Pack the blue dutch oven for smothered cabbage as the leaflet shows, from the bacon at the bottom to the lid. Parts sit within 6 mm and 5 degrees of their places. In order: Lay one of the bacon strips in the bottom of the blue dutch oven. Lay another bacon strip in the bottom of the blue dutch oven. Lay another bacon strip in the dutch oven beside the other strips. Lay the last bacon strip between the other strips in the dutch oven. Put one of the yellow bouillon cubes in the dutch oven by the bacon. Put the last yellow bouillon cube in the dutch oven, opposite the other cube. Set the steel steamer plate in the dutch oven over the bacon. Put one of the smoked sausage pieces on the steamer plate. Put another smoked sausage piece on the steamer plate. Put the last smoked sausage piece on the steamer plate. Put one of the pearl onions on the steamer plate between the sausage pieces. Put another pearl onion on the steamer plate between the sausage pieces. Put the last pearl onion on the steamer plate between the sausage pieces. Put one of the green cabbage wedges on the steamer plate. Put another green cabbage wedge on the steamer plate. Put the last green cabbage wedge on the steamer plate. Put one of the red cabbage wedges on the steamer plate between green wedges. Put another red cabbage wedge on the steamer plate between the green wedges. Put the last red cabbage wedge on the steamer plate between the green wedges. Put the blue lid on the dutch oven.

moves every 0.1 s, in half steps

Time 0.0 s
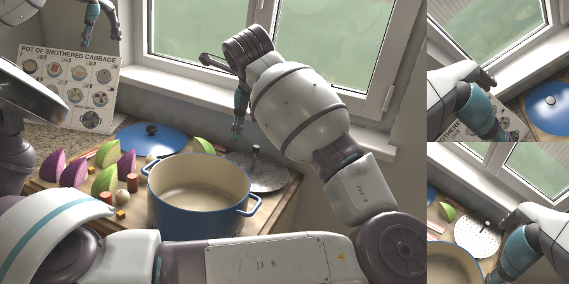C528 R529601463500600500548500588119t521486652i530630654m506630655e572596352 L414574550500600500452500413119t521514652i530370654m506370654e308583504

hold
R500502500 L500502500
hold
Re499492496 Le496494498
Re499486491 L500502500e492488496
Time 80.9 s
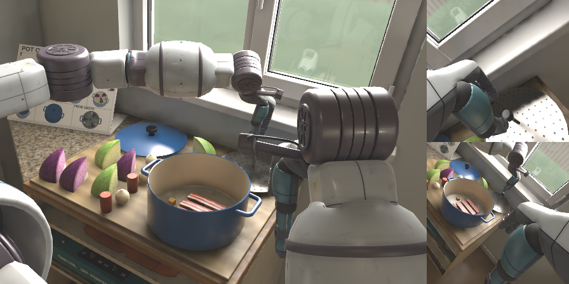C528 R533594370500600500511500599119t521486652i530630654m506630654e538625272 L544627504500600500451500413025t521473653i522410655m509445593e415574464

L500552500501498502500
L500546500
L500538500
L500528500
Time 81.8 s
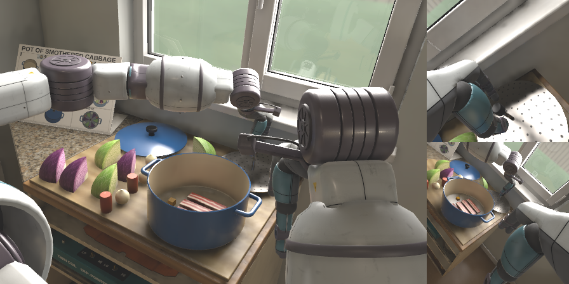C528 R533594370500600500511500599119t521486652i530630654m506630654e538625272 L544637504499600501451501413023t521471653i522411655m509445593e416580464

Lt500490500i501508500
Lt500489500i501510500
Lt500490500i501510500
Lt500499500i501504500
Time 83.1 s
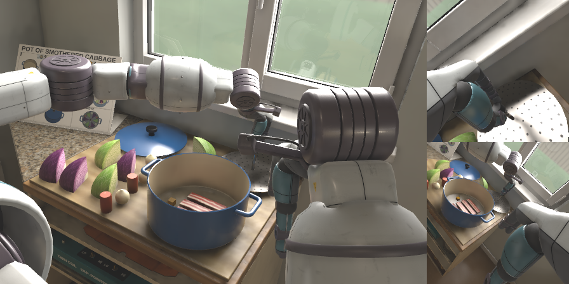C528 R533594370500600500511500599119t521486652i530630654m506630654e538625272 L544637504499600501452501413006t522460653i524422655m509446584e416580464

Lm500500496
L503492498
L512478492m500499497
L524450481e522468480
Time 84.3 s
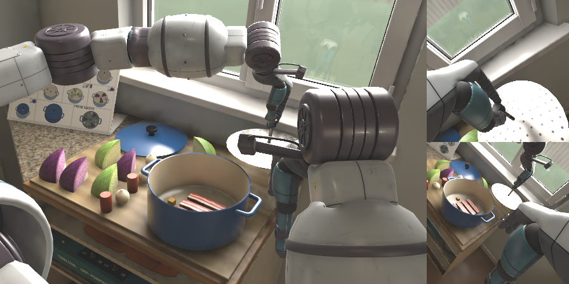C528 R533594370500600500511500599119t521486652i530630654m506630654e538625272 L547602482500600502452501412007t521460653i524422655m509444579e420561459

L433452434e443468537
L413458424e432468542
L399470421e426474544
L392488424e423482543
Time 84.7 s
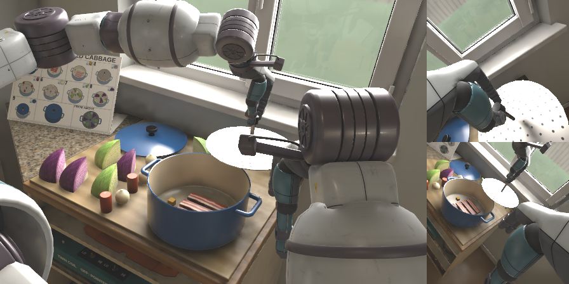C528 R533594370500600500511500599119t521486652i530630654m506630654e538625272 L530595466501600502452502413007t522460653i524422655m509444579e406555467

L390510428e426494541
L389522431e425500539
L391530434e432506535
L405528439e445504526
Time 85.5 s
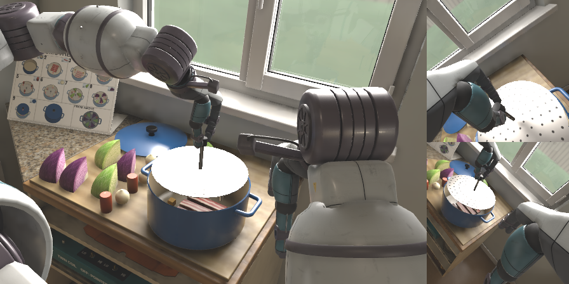C528 R533594370500600500511500599119t521486652i530630654m506630654e538625272 L500602446500600501451501413007t522460653i524422655m509444579e385555478

hold
hold
hold
hold
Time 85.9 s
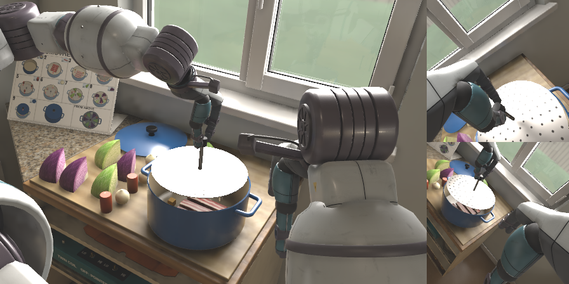C528 R533594370500600500511500599119t521486652i530630654m506630654e538625272 L500602446500600501451500413007t522460653i524422655m509444579e385555478

L503518501
L503542501498502501500
L503570501t504483495i502518494
L501580502e503542508
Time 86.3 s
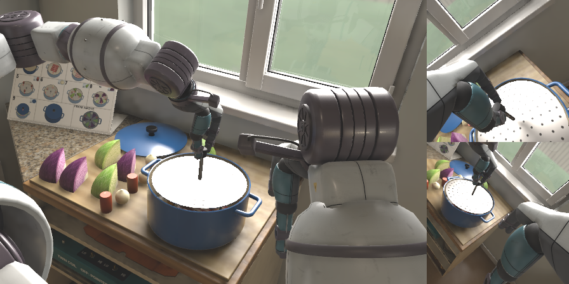C528 R533594370500600500511500599119t521486652i530630654m506630654e538625272 L501612446499600500451499413007t522460653i524422655m509444579e386560479

L500588500e498542508
L499584498e502542506
L499578498e503544505
L497568499e499538506
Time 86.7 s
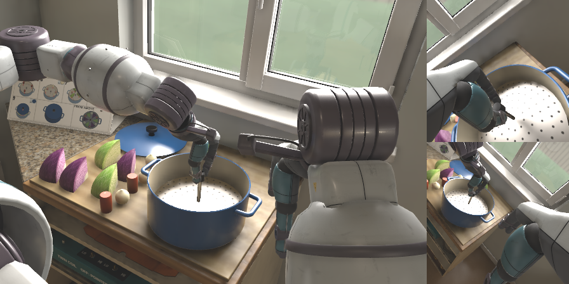C528 R533594370500600500511500599119t521486652i530630654m506630654e538625272 L501629446499600500451499413007t523460653i524422655m509444579e387569480

L500548500e498524504
L500532500t502487496i502513496
L500514500t500496499i500504499
Lt500501500i500499500
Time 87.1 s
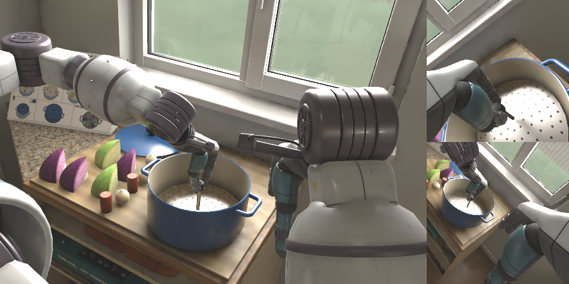C528 R533594370500600500511500599119t521486652i530630654m506630654e538625272 L501635446499600500451500413008t523461653i523421655m509444579e387573480

hold
Lt500501500
Lt500501500i500499500
Lt500503500i500497500
Lt500508500i499493500m500501504
Lt499510500i498491500m500502509
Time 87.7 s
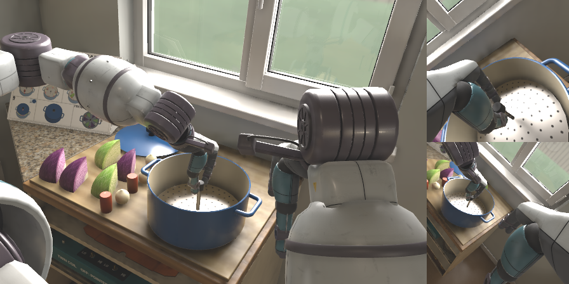C528 R533594370500600500511500599119t521486652i530630654m506630654e538625272 L501635446499600500451500413015t523465654i523416655m509444580e387573480

Li499495500m500502509
Lt499503500m500501508
Lm500500505
hold
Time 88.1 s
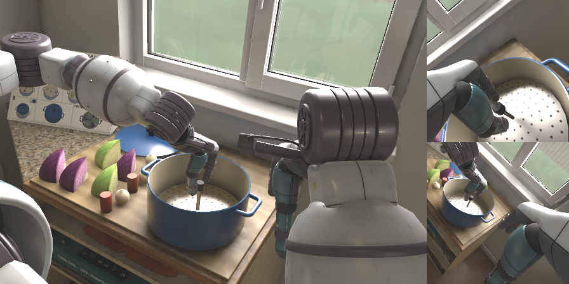C528 R533594370500600500511500599119t521486652i530630654m506630654e538625272 L501635446499600500451500413023t522472654i522411655m509446590e387573480

Lm500499502
hold
hold
L496480505500502500500
L492460513501506502500t500501500
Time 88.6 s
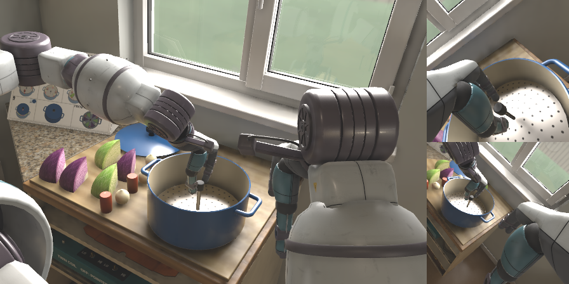C528 R533594370500600500511500599119t521486652i530630654m506630654e538625272 L500633447499600500450500413024t522472654i522411655m509445592e386572480

L475442534505518507500t499504500i499497500
L460442554508530512500e432456518
L445448575512540514500e411458522
L439462584512544514500e398472522
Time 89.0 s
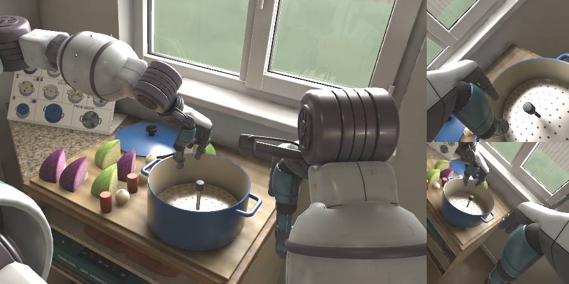C528 R533594370500600500511500599119t521486652i530630654m506630654e538625272 L491622459492599508432501427029t521476654i522408655m509445592e374565483

L435484589515548514500e393486521
L435506589515548514500e393500518
L435528586515546511500e396516515
L437544582516544509500e399528512
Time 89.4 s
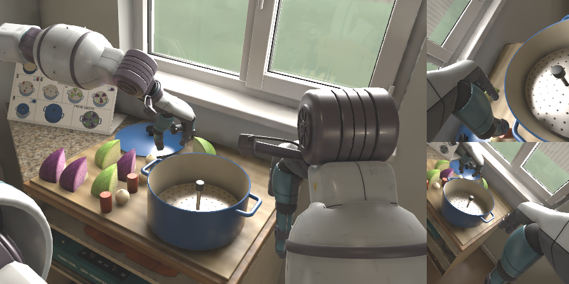C528 R533594370500600500511500599119t521486652i530630654m506630654e538626272 L478624477488597522412500453029t521476654i522408655m509445592e353564487

L443560573515540507500e411536508
L451568563513534505500e427534504
L468564542509522503500
L484552523506512501500
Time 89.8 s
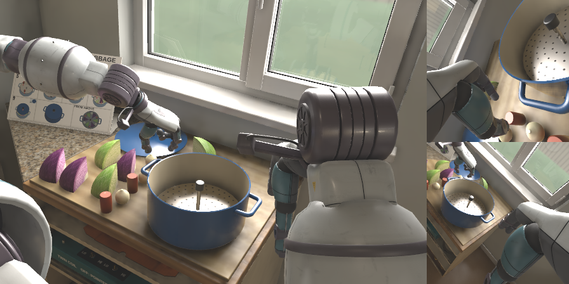C528 R533594370500600500511500599119t521486652i530630654m506630654e538625272 L470637489490594533404500472029t521476654i522408655m509445592e338570488

L496532508
hold
hold
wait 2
L496518505
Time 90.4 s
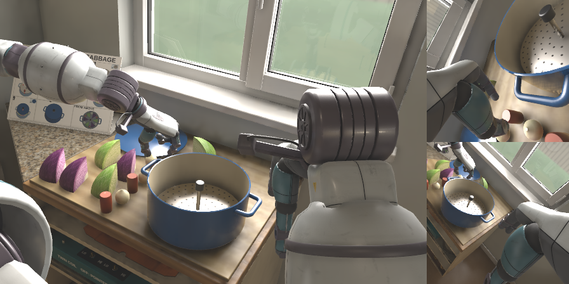C528 R533594370500600500511500599119t521486652i530630654m506630654e538625272 L469639490490594533404500473029t521476654i522408655m509445592e337573488

L494538512
L493554517
L494552519e494524502
L495542513
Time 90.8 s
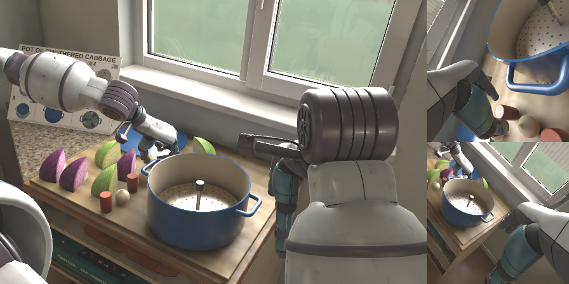C528 R533594370500600500511500599119t521486652i530630654m506630654e538625272 L468648493490594533404500473029t521476654i522408655m509445592e336578489

L497526509
L501510504
hold
hold
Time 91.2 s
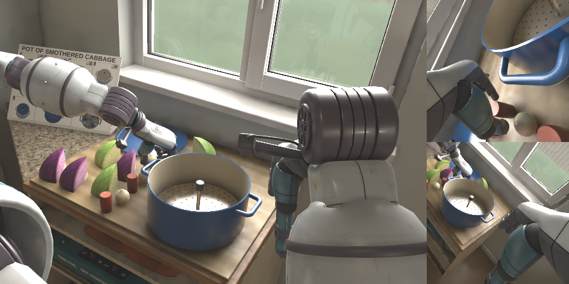C528 R533594370500600500511500599119t521486652i530630654m506630654e538625272 L468652494490594533404500473029t521476654i522408655m509445592e336580489

Lt500496500i500504500
Lt500493500i501507500
Lt500490500i501510500
Lt500489500
Lt500495500i501507500
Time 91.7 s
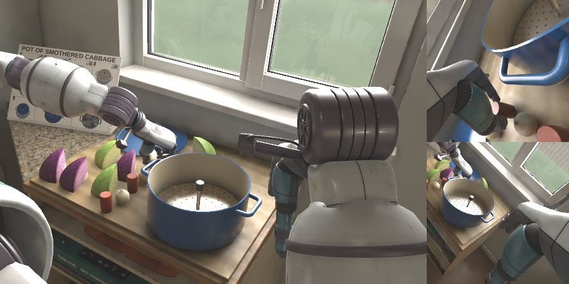C528 R533594370500600500511500599119t521486652i530630654m506630654e538625272 L468652494490594533404500473015t521466654i523417655m509445592e335580489

Lt500500499i500503499
Lt501498498i501506498m500500499
Lt501494498i501507498m500501496
Li501505499
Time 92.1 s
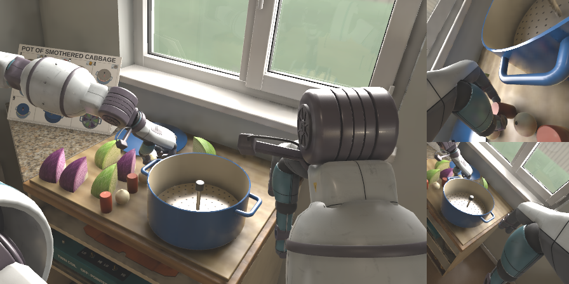C528 R533594370500600500511500599119t521486652i530630654m506630654e538625272 L468652494490594533404500473014t522467653i523420655m509445591e335580489

Lm500500496
Lm500500496
Lm500500496
hold
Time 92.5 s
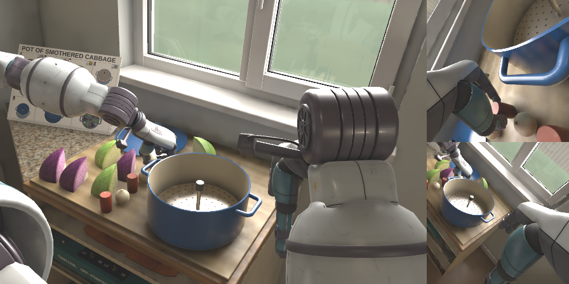C528 R533594370500600500511500599119t521486652i530630654m506630654e538625272 L468652494490594533404500473013t522466653i523419655m509446585e335580489

Lm500500496
L500492500
L501476497
L506450491500498500500
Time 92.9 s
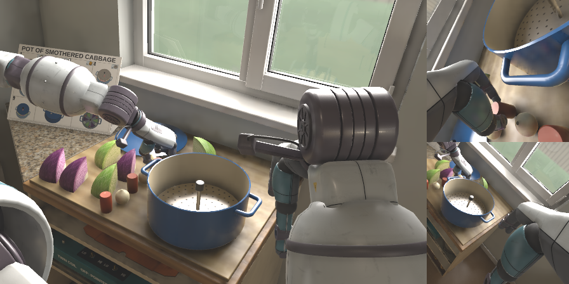C528 R533594370500600500511500599119t521486652i530630654m506630654e538625272 L468650494490594533404500473013t522466653i523419655m509446582e335579489

L514420481500494500500e518452498
L524398469500492500500i500506499m500499499e534440496
L534388457500490500500e547432494
L540392448500486500500e562438491
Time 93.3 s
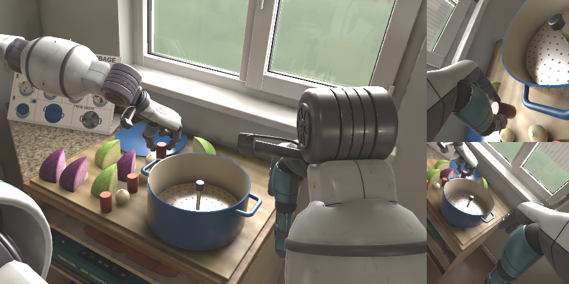C528 R533594370500600500511500599119t521486652i530630654m506630654e538625272 L471634489490594533405500469013t522466653i523419655m509445581e341569488

L548392443501482502500e573432489
L556412433501480502500e591436484
L565436419501478502500e607448479
L560478425500478500500e603474480
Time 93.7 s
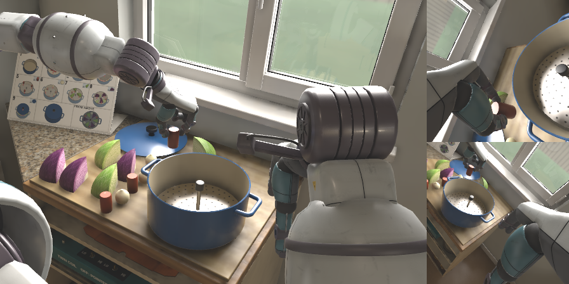C528 R533594370500600500511500599119t521486652i530630654m506630654e538625272 L481615477486594532409500457013t522466653i523420655m509445581e358557485

L541516450500484500500e571496487
L519532478
L504522495
L498506501500500500500
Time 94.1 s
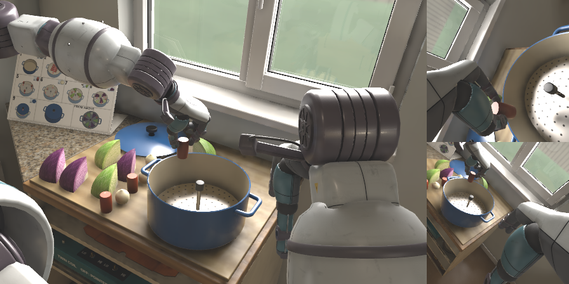C528 R533594370500600500511500599119t521486652i530630654m506630654e538625272 L488617467482594530414500449013t522466653i523420655m509445581e368557483

hold
hold
hold
L500500500
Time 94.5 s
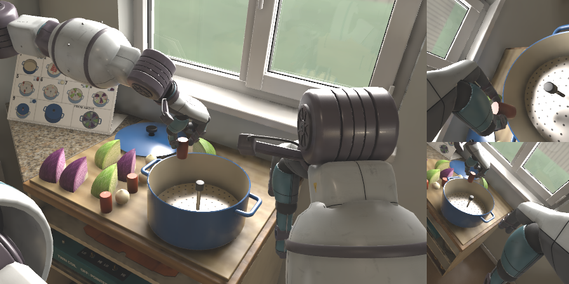C528 R533594370500600500511500599119t521486652i530630654m506630654e538625272 L488617467482594530414500449013t522466653i523420655m509445581e368557483

L500508500
L501526502
L503548501
L503566501e508530504
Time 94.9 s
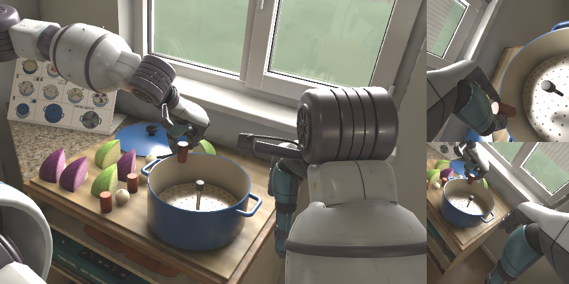C528 R533594370500600500511500599119t521486652i530630654m506630654e538625272 L488622468482594530414500449013t522466653i523420655m509445581e369560484

L500576500e508532504
L500578500
L500574500
L500560500
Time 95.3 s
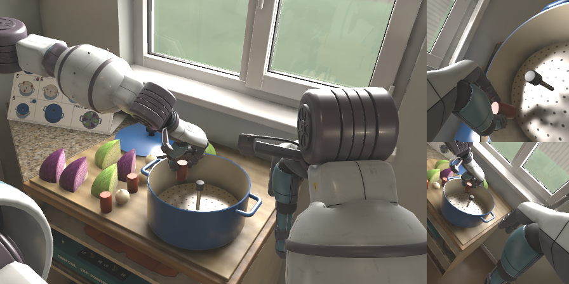C528 R533594370500600500511500599119t521486652i530630654m506630654e538625272 L489637468482594530414500449013t522466653i523420655m509445581e370568485

L500546500
L499532498e503512501
L502518499500500500500t500497499i500503499
Lt499500500i500501500
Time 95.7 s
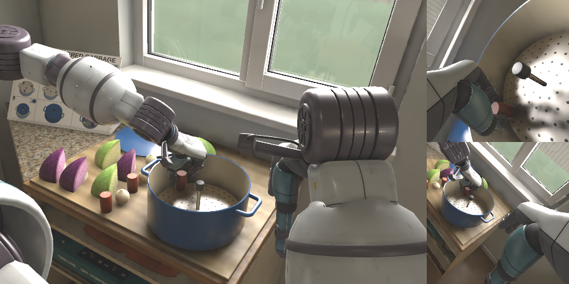C528 R533594370500600500511500599119t521486652i530630654m506630654e538625272 L489644468482594530414500449013t522466653i523419655m509445581e371571485

L500502500t500501500i500499500
hold
Lt500501500i500499500
Li500499500
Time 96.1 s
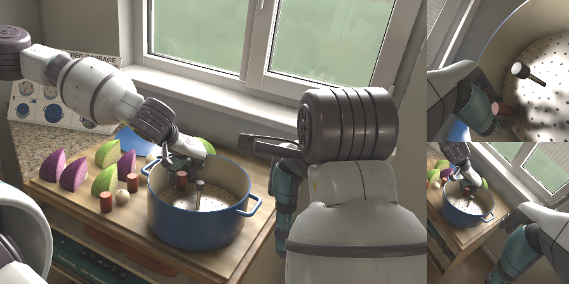C528 R533594370500600500511500599119t521486652i530630654m506630654e538625272 L489645468482594530414500449016t521468653i523418655m509445581e371571485

Lt500505500i499495500m500500501
Lt500507500i499493499m500501506
Lm500500507
Lt500502500m500500507
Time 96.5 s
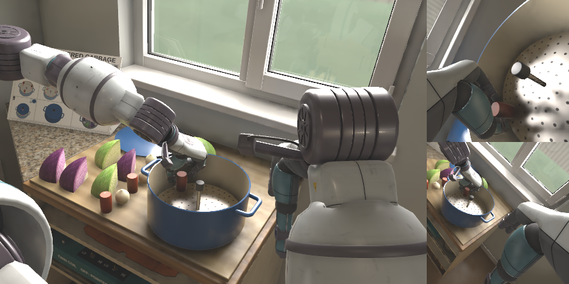C528 R533594370500600500511500599119t521486652i530630654m506630654e538625272 L489645468482594530414500449025t521474653i522412654m509446586e371571485

Lt500499500i500499500m499500506
hold
hold
Lm500500502
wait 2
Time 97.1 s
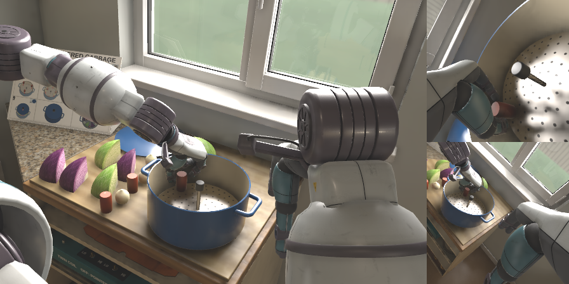C528 R533594370500600500511500599119t521486652i530630654m506630654e538625272 L489645468482594530414500449024t521473653i522410654m508446593e371571485

L500478500
L499454498t500503500i499498500
L497420499i499497500e489458498
L491400497496502498500e476446497
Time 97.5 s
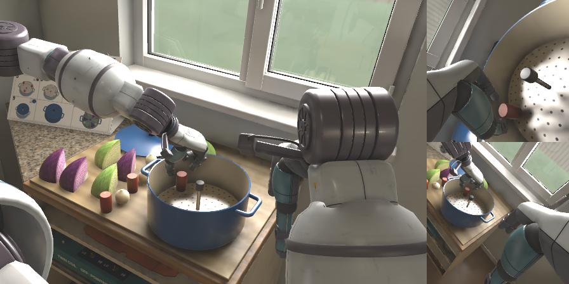C528 R533594370500600500511500599119t521486652i530630654m506630654e538625272 L488636468482594530414500449027t521475653i522409654m508446593e370567485

L471390493489508495500e442452504
L449396489482516491500e405466510
L415438483471524486500e365506515
L394474481463530484500
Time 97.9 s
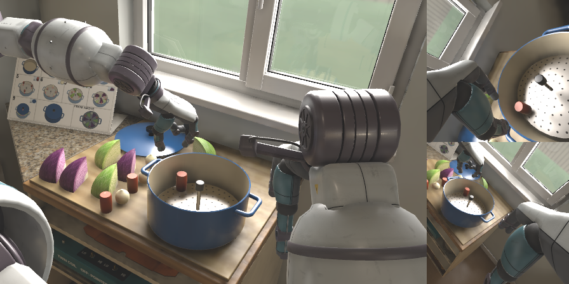C528 R534594370500600500511500599119t521486652i530630654m506630654e538626272 L479617464491597521409500458029t521476653i522408654m508446593e352561486

L382512477455532485500
L385530477454534486500
L389546477453534489500e342582482
L396556477455532492500e365574474
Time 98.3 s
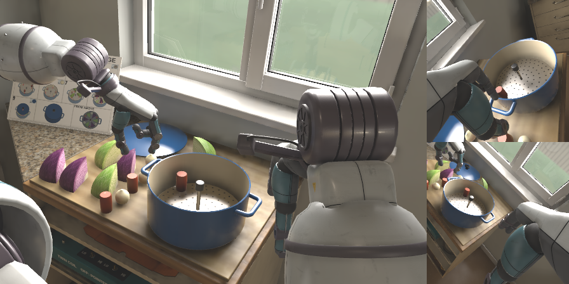C528 R533594370500600500511500599119t521486652i530630654m506630654e538626272 L457621459502600493402501481029t521476653i522408654m508446593e318575486

L406570480458528495500e387572471
L420576482462524497500
L444574490473518499500
L471560493486510500500
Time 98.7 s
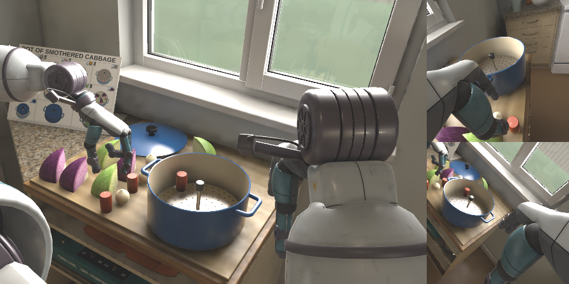C528 R533594370500600500511500599119t521486652i530630654m506630654e538626272 L441633454502596470400501496029t521476653i522408654m508446593e300589481

L491536497494504502500
hold
L500502500498500501500
hold
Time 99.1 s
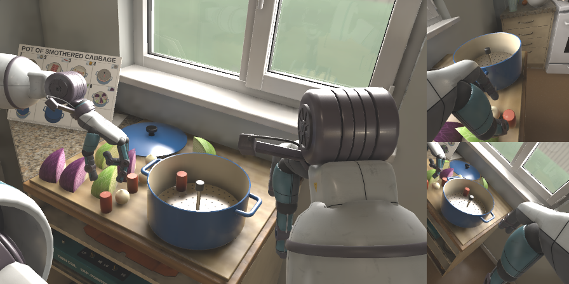C528 R533594370500600500511500599119t521486652i530630654m506630654e538625272 L439639454501594467400500499029t521476653i522408654m508446593e299591480

hold
hold
L500520493
L498540487
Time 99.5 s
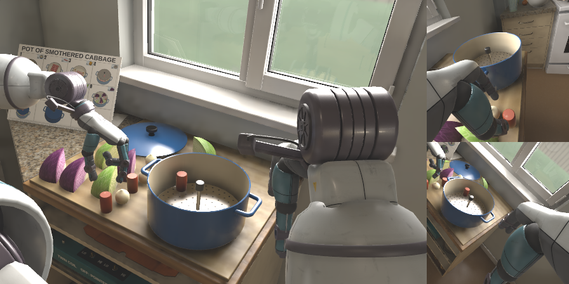C528 R533594370500600500511500599119t521486652i530630654m506630654e538625272 L439640453501594466400500499029t521476653i522408654m508446593e299592480

L498554482e496516498
L499550484500498500500
L500542486
L500528490
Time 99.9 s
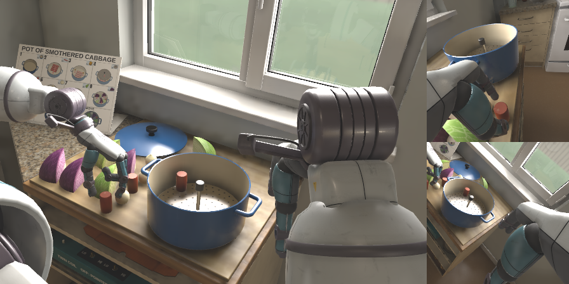C528 R533594370500600500511500599119t521486652i530630654m506630654e538625272 L439649450500594466400500498029t521476653i522408654m508446593e299595480

L501514494
hold
L500500500
Lt500498500i500501500
Lt500494500i500504500
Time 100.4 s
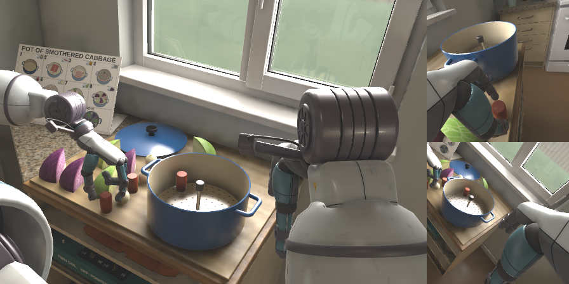C528 R533594370500600500511500599119t521486652i530630654m506630654e538625272 L439652449501594466400500498027t521475653i522408654m508446593e299596480

Lt500491500i501508500
Lt500490500i501510500
Lt500490500i501511500
Lt501500500i500501500
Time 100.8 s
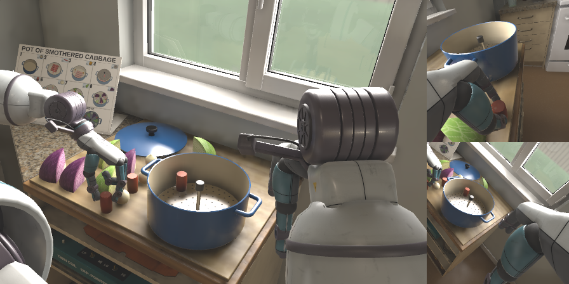C528 R533594370500600500511500599119t521486652i530630654m506630654e538625272 L439652449501594466400500498013t521465653i523418655m508446593e299596480

Lt501497499i501503499m500500497
Lm500501496
Lt500494499i501505499
Lt500495499i500505499m500500496
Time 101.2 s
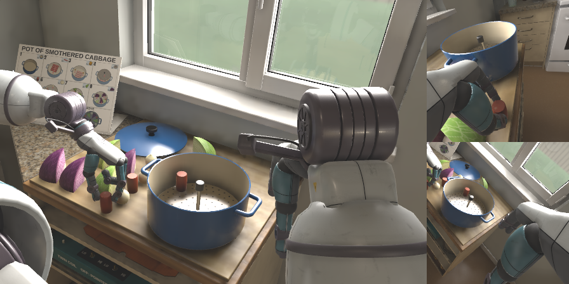C528 R533594370500600500511500599119t521486652i530630654m506630654e538625272 L439652449501594466400500498012t522465653i523418654m508447589e299596480

Lm500500496
Lm500500496
Lm500500496
hold
